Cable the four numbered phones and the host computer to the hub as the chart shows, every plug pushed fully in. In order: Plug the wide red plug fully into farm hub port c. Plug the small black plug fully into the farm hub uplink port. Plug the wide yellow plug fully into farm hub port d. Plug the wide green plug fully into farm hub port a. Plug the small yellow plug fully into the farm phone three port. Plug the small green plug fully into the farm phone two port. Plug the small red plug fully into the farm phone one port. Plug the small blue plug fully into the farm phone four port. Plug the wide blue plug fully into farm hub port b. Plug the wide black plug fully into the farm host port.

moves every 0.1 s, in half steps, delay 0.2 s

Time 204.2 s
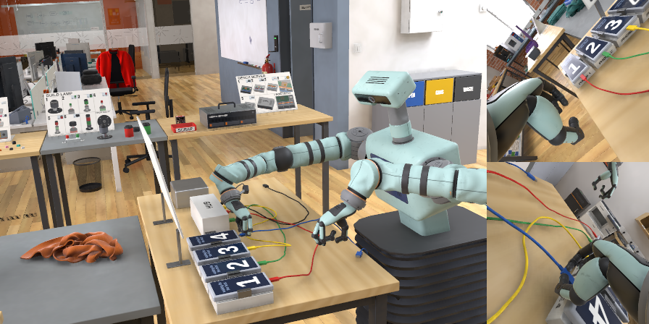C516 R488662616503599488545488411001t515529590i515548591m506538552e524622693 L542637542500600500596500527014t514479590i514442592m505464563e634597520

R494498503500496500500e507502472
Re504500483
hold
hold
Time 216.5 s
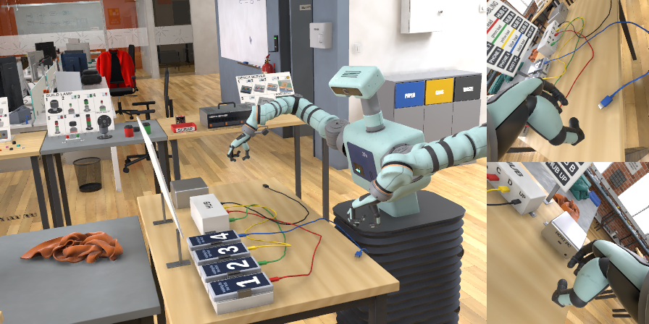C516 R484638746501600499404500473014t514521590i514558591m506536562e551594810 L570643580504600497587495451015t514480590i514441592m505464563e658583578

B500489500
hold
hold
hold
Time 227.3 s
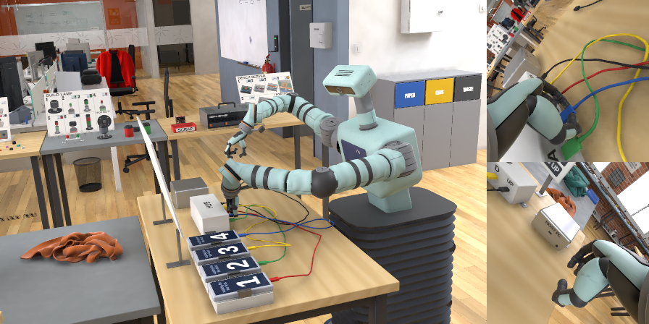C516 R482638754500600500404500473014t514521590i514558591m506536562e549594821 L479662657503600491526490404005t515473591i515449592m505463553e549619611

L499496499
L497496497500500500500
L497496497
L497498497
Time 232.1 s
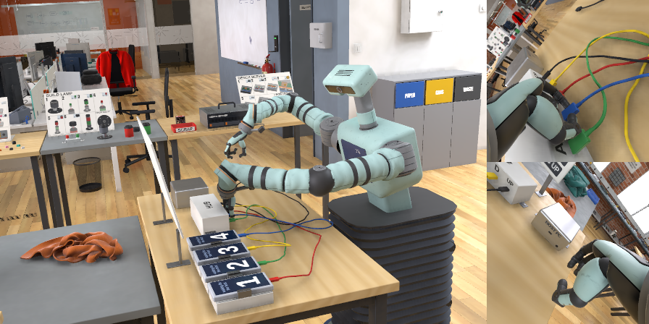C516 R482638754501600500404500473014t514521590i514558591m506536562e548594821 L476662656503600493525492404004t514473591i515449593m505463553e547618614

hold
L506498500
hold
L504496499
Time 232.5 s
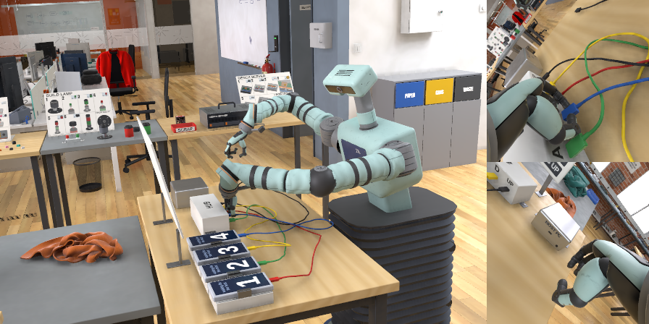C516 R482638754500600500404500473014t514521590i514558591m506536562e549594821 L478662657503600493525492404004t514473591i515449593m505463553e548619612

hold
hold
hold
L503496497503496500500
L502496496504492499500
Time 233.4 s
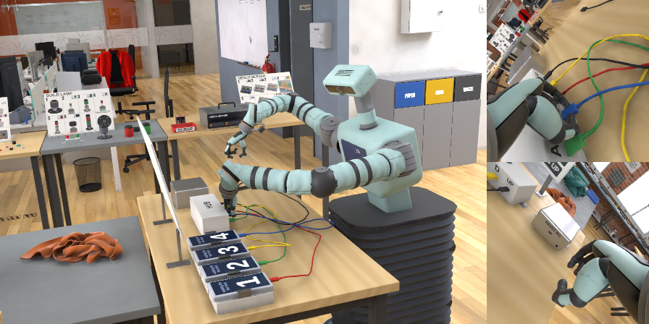C516 R482638754500600500404500473014t514521590i514558591m506536562e549594821 L477661657505600496531495405004t514473590i515449593m505463553e549619611

L500498497
L500498497
L499496499
L497496497t503485492
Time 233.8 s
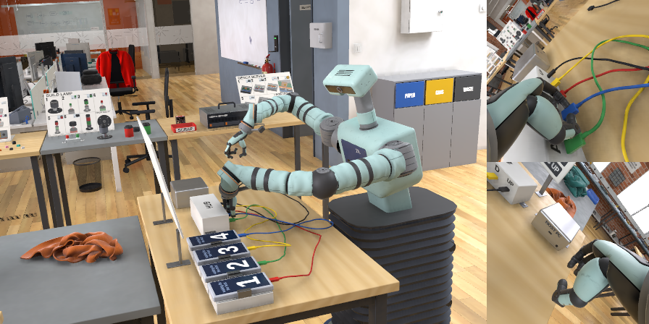C516 R482638754500600500404500473014t514521590i514558591m506536562e549594821 L477661656505600498535497406003t514472590i515449593m505463553e549619610

L497496497
L496496496
L495498494
L493498493
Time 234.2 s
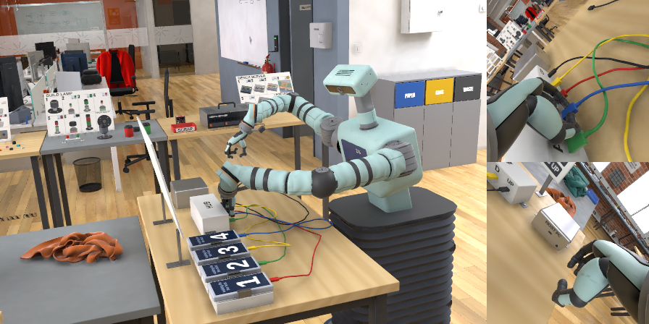C516 R482638754500600500404500473014t514521590i514558591m506536562e549594821 L476661656505600498534497406003t515472589i515449593m505463553e549619611

hold
hold
L497500494
L499500496
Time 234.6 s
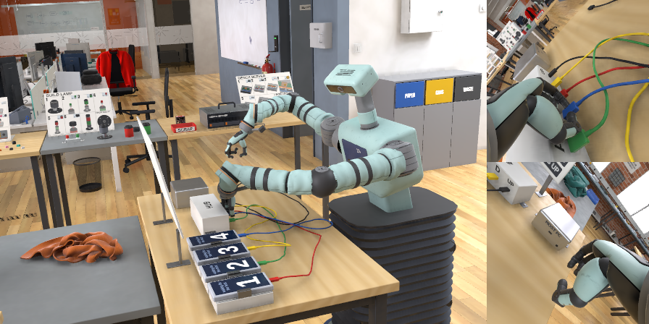C516 R483637754500600500404500473014t514521590i514558591m506536562e548594821 L476661656505600498534497406003t516472589i515449593m505463553e548619612

L504500499t500485494i504518488
L508500500
L511500501
L513498502
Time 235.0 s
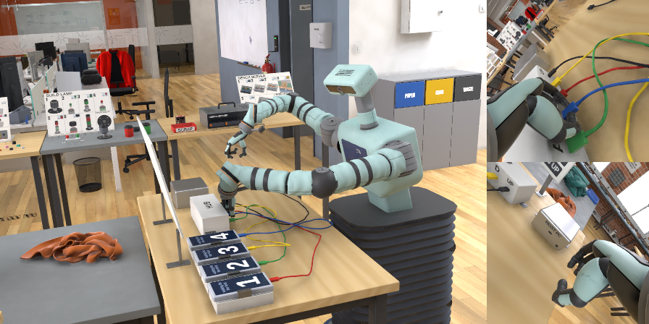C516 R482638754501600500404500473014t514521590i514558591m506536562e548594821 L476662656505600498534497406003t515472589i515449593m505463553e548620612

L513496502
L510496502
hold
hold
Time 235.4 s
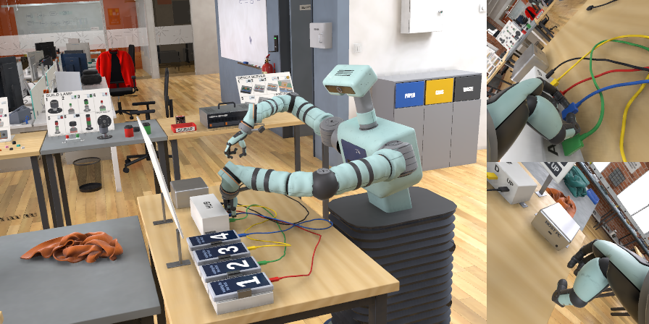C516 R482638754500600500404500473014t514521590i514558591m506536562e549594821 L478662657505600498535496406003t514472590i515449593m505463553e549620610

hold
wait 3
L501498499505502503500
L501498499508504506500
L501498499511504506500
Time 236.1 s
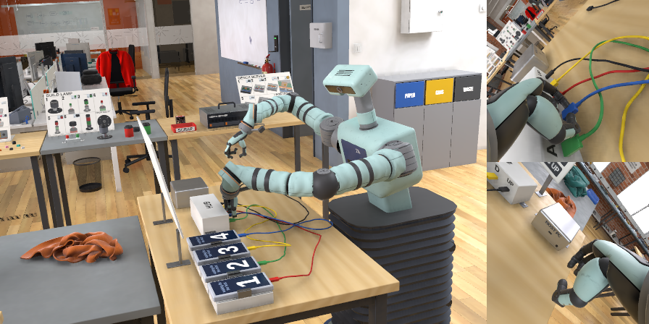C516 R482638754500600500404500473014t514521590i514558591m506536562e549594821 L478662657505600498535497406003t514472590i515449593m505463553e550620609

L500500497512504505500
L500500497511506506500
L501502499508504506500
L500502497505502503500
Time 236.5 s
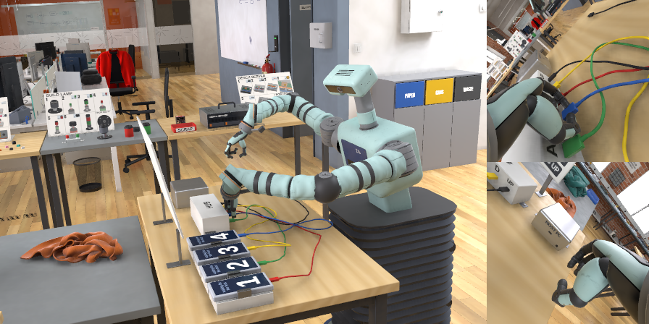C516 R482638754500600500404500473014t514521590i514558591m506536562e549594821 L477662657501600506532505405003t514472590i515449593m505463553e551622608

L497500497
L496500496
L496500496
L496500496
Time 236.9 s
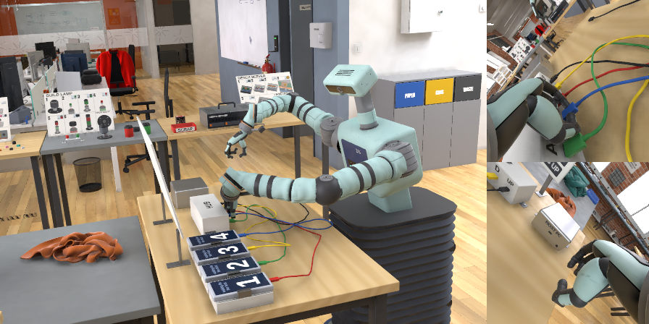C516 R482638754500600500404500473014t514521590i514558591m506536562e548594821 L477662657499600510530510405003t514472590i515449593m505463553e551624608

L497500494
L496500493
L495502494
L496502493
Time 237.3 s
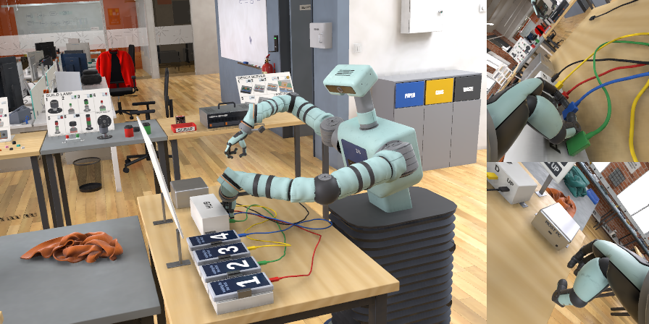C516 R482638754500600500404500473014t514521590i514558591m506536562e548594821 L475662657499600510530510405003t515471590i515449593m505463553e550624609

Lt501486493i504518486
hold
hold
L498502491t500484492i504520485
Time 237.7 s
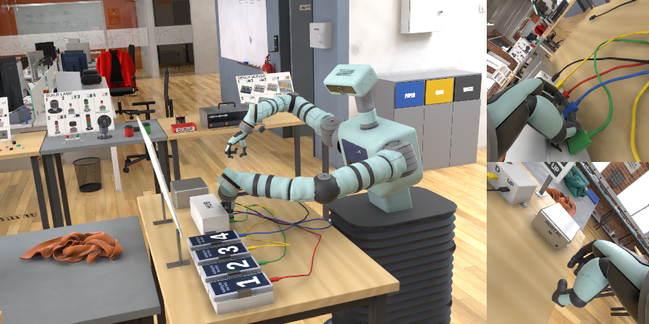C516 R482638754500600500404500473014t514521590i514558591m506536562e548594821 L475662657499600510530510405003t516471590i515449593m505463553e550624610

L496502490t500483491i504520484
L493502490
L492502488
L489502488t501482489i504519486
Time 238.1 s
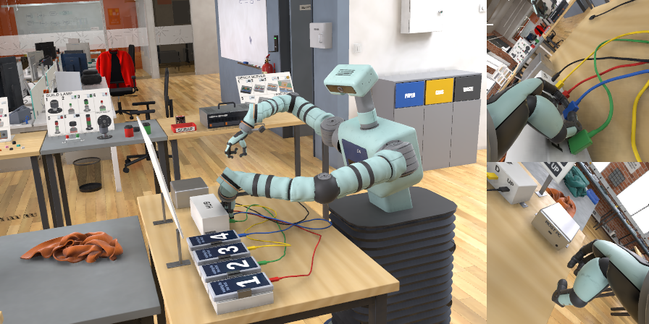C516 R482638754500600499404500473014t514521590i514558591m506536562e548594821 L475662657498600509529509405002t517471590i516449593m505463553e549624610

L488502487
hold
L489502488
hold
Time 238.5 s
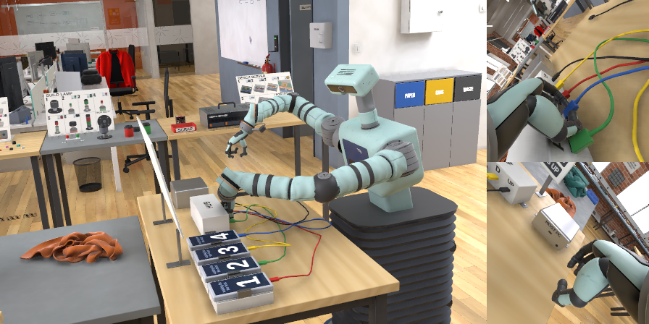C516 R483637754500600499404500473014t514521590i514558591m506536562e548594821 L474662657498600509528510405002t518471590i515449593m505463553e549624612

hold
L489502485506496497500
L490502482511496498500
L488502481511496498500
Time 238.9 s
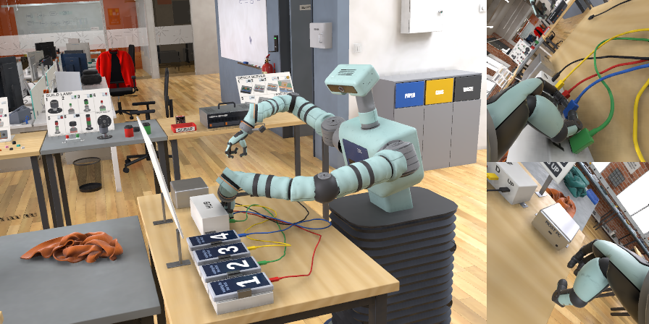C516 R483637754500600499404500473014t514521590i514558591m506536562e548594821 L474662657497599510528510405002t518470589i515449593m505463552e549624612

L488502481509496498500
hold
L485502481
hold
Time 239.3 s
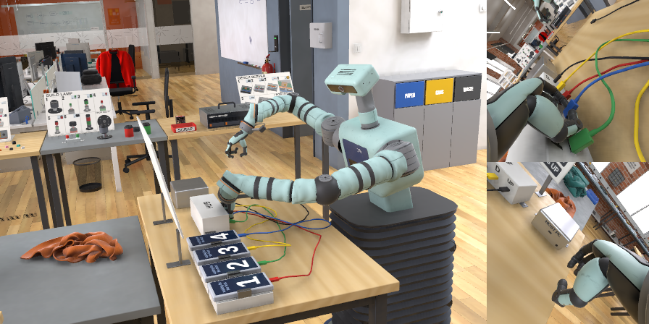C516 R483637755500600499404500473014t514521590i514558591m506536562e548594821 L474662657496599515527515405002t519470589i515449593m505462553e550626611

hold
hold
L494500487t499491496i502511494
L500498492t499500500i500501500m500500501
L503498492t500501500i500499500m499500500
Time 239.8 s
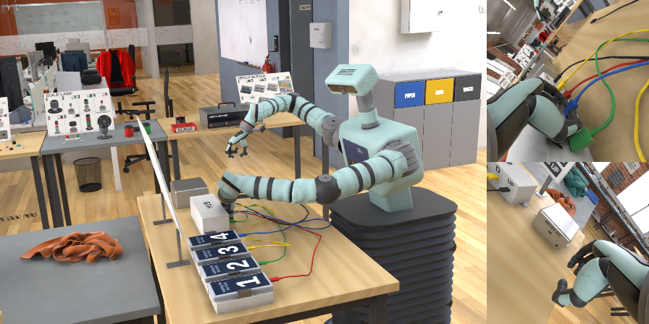C516 R483637755500600499404500473014t514521590i514558591m506536562e548594821 L474662657495599515527515405002t519470589i515449593m505462553e549626611

L503498492t501502500i500499500m500500499
Lt500503500i500499499m500500499e499494499
L503498495t500505500i500499499
L506498495497498497500t500506501i500499499
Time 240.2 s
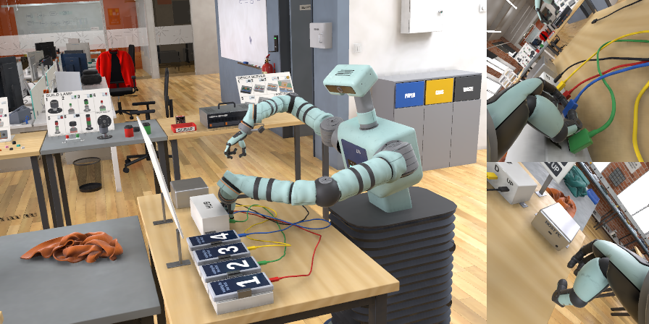C516 R482638754501600500404500473014t514521590i514558591m506536562e548594821 L474662657496599515528516405003t519470589i514445593m504462553e550626609

L510500496492500497500t500507501i500499499m501500500
L517502501486502496500t501508501
L521504503480502496500
L522504504478502496500t501506501
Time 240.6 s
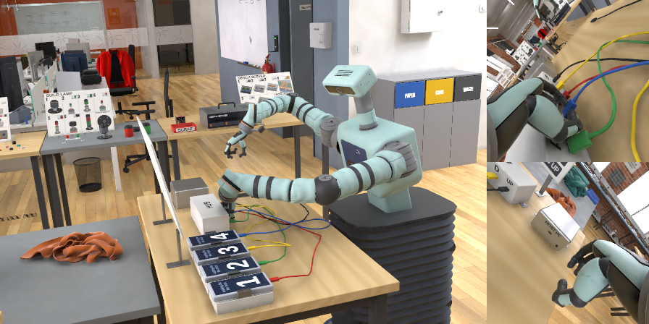C516 R482638754500600500404500473014t514521590i514558591m506536562e548594821 L475662657498599512529512405005t518471588i514444592m504462553e550624608

L519502507480502496500i500500501
L514500506486500496500t500499501
L510498505490500498500t498497500m500501504
Lt496497500i500501499m500500505
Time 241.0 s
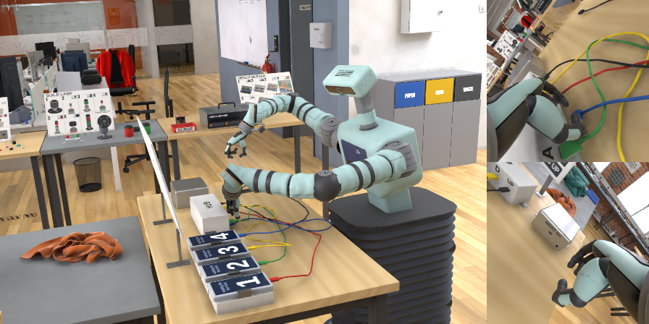C516 R482638754500600500404500473014t514521590i514558591m506536562e548594821 L479663657501600496527496404013t519478589i514444592m505462553e550620608

Lt496499500m500500505
Lt497500501m500500505
Lm500501504
L504498499m500501504
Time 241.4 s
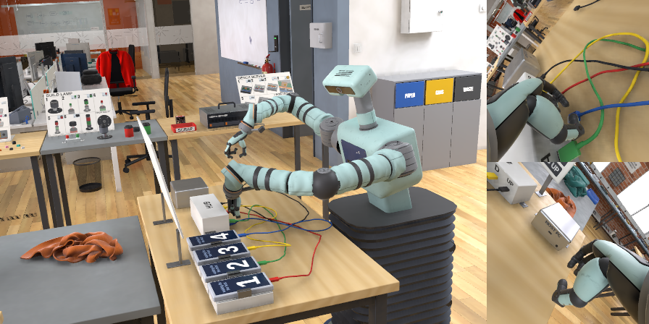C516 R482638754500600500404500473014t514521590i514558591m506536562e549594821 L480663658502600492527492404010t516476590i514444592m505463557e550619609

Lm500500502
L504490499t499499500i500501500
L508476500t500497499i501504499m500500499
L517470498500508500500t500499499i500502499m500500501
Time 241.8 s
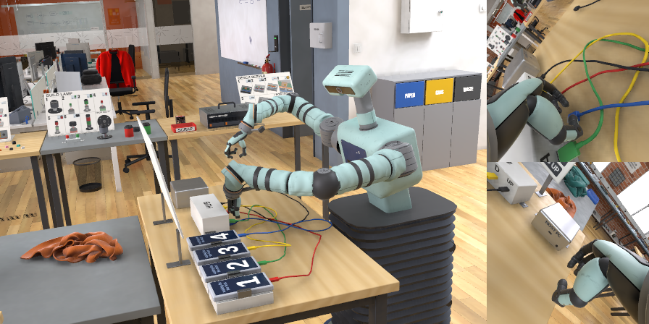C516 R482638754500600500404500473014t514521590i514558591m506536562e549594821 L480663658502600492527492404009t515476591i514445592m505464562e550619608

L529472496503518500500t500497499i500504499m500500499
L534480493504526499500t500501500i500499500m500500501
L536492489504532499500t500501501i500499501
L537498488507534499500
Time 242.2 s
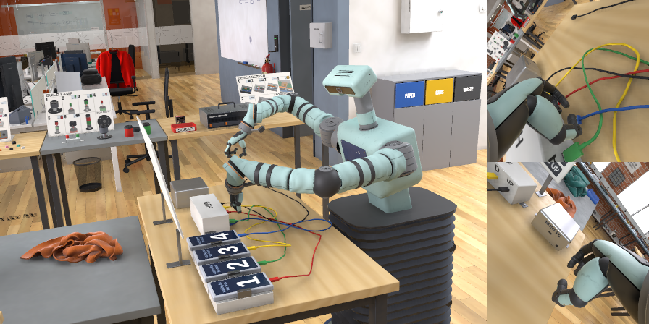C516 R482638754500600500404500473014t514521590i514558591m506536562e549594821 L483658658501600493521493403006t515474590i515447591m505464562e551617606

L537500488506534497500
L536502489504534499500
L535506491504530499500
L529508490504524499500
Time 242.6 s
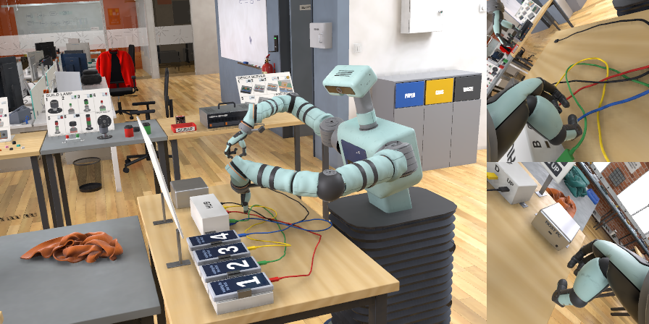C516 R482638754501600500404500473014t514521590i514558591m506536562e549594821 L491658656500600497496497400008t515475591i515446592m505464562e553619603

L523506490504518499500
L516502494501512499500
hold
hold
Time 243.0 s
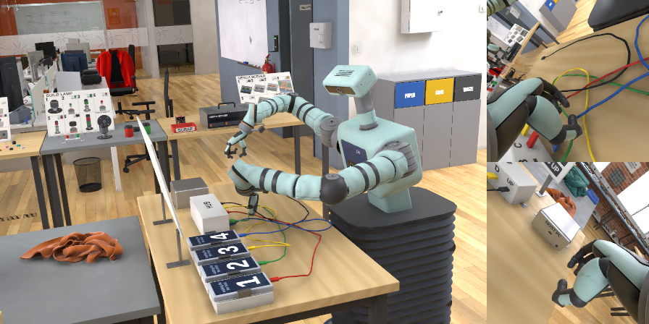C516 R482638754500600500404500473014t514521590i514558591m506536562e549594821 L497660654500600500477500403008t515475591i515446592m505464562e554622601

hold
hold
L501504499500502500500t500499500i500501500
L501512499
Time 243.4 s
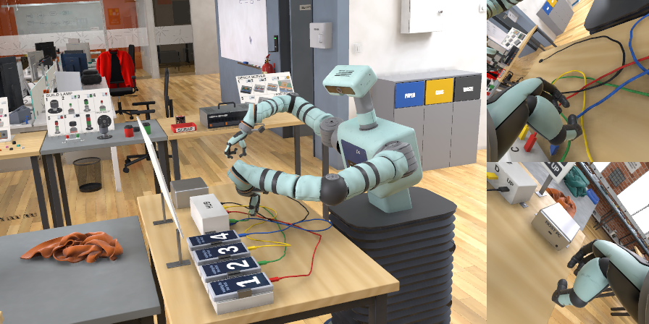C516 R482638754500600500404500473014t514521590i514558591m506536562e549594821 L497660654500600500475500403008t515475591i515446592m505464562e554622602

L501516499501502501500
L500518497501504501500
L500514497
L501510499500502500500
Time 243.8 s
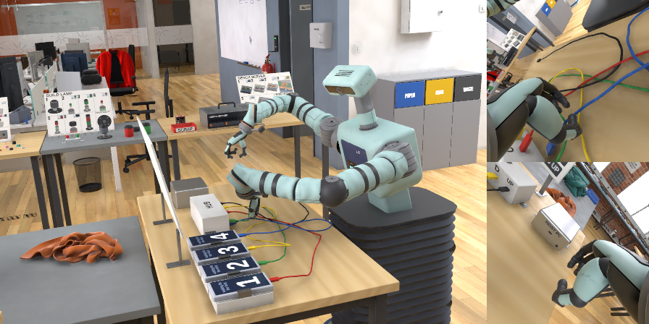C516 R482638754500600500404500473014t514521590i514558591m506536562e549594821 L497663654500600500473500404006t515474591i515447592m505464562e554623602

hold
hold
hold
Lt500496500i501505500
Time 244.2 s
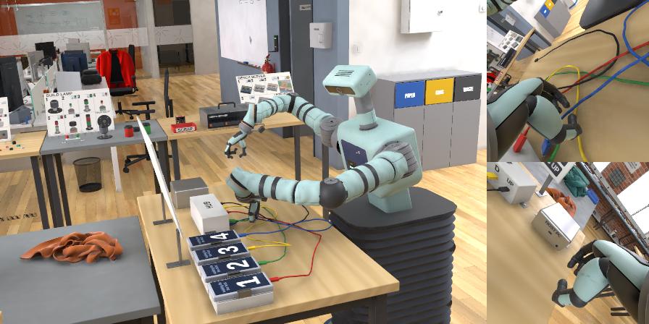C516 R482638754500600500404500473014t514521590i514558591m506536562e549594821 L497665653500600500472500404006t515474591i515447592m505464562e554625603

hold
Li500505500
Lt500497500i500505500
Li500505500
Lt500497499i501505499
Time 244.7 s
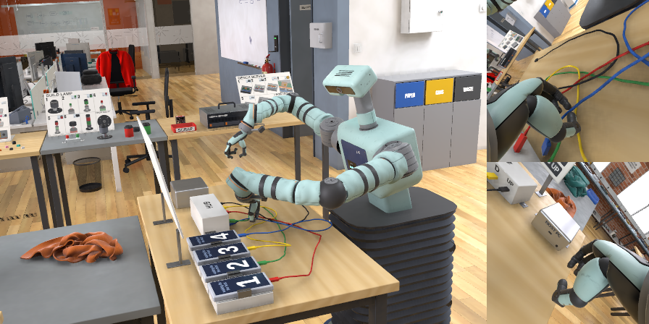C516 R482638754500600500404500473014t514521590i514558591m506536562e549594821 L497665653500600500472500404001t515471591i515452592m505464562e554625603

Lt500496500i501505499
Li501505498
Lt500495499i501505498
Lt500497498i500503498
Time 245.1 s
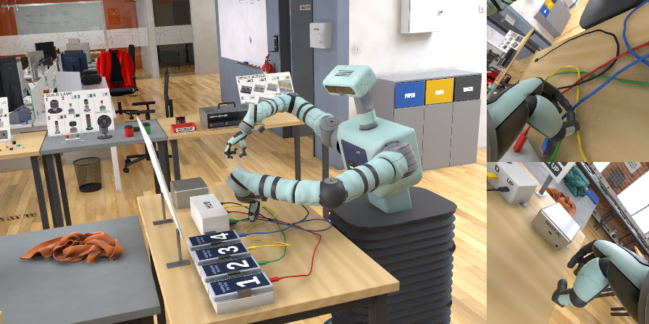C516 R482638754500600500404500473014t514521590i514558591m506536562e549594821 L497665653500600500472500404000t515469591i516455593m505464562e554625603

Lt500495496i501506496m500500498
Lt500492495i501509494m500500497
hold
Lm500500497
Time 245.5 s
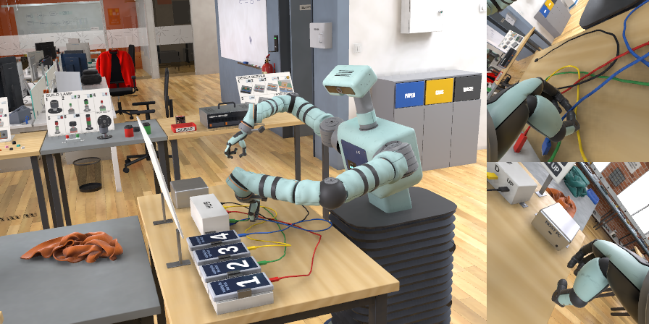C516 R482638754500600500404500473014t514521590i514558591m506536562e549594821 L497665653500600500472500404000t515468591i516456592m505464561e554625603

Lt500492496i499507496m500500497
hold
Lm500500497
L503492497
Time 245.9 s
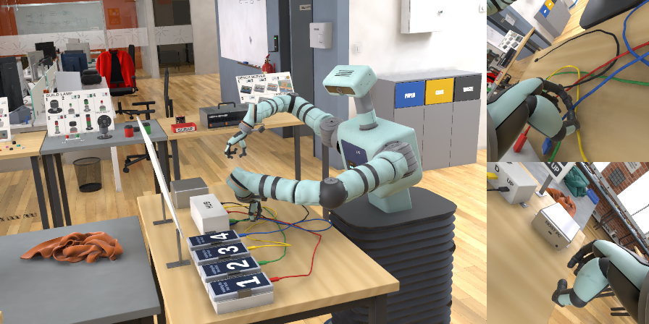C516 R482638754500600500404500473014t514521590i514558591m506536562e549594821 L497665653500600500472500404000t516468591i519457592m505463558e554625603

L504486499m500500498
L507480499m500500498
L507474499e499482499
L507470499m500499498
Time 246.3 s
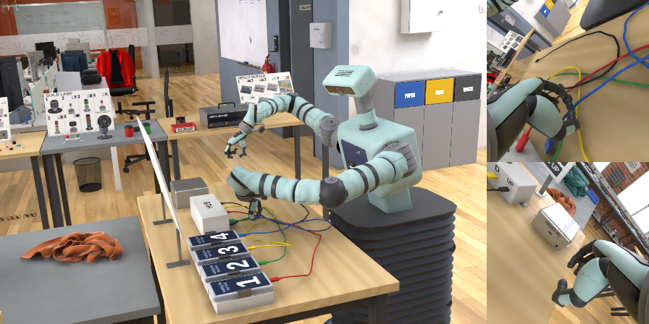C516 R482638754500600500404500473014t514521590i514558591m506536562e549594821 L497664653500600500472500404000t516468591i519457592m505463555e554624603

L509466498
L509464498
L509466498
L507472499
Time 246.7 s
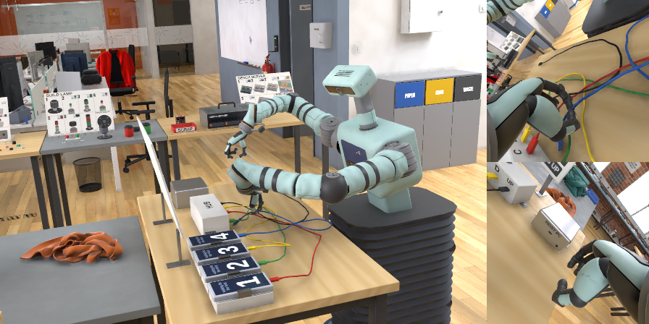C516 R482638754500600500404500473014t514521590i514558591m506536562e549594821 L498657653500600500472500404000t516468591i519457592m505463553e554620601

L506478497
L504486499
hold
hold
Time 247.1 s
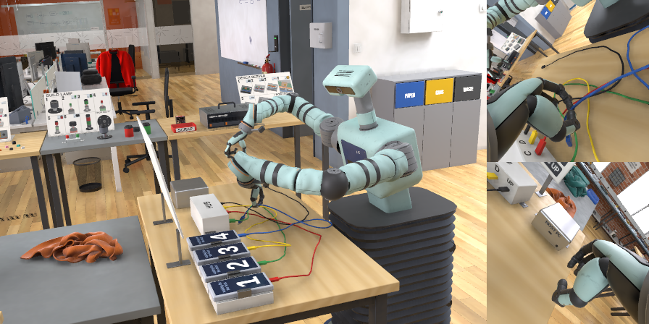C516 R482638754500600500404500473014t514521590i514558591m506536562e549594821 L499652653500600500472500404000t516468591i519457592m505462553e555617601

hold
hold
L503486497
L503474497500498500500
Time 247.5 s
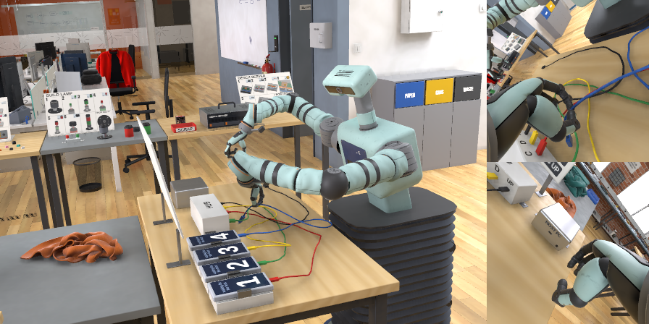C516 R482638754500600500404500473014t514521590i514558591m506536562e549594821 L499652653500600500472500404000t516468591i519457592m505462553e555617601

L503462497500496500500
L505458493500494500500
L518464484500488500500
L533476473500484500500
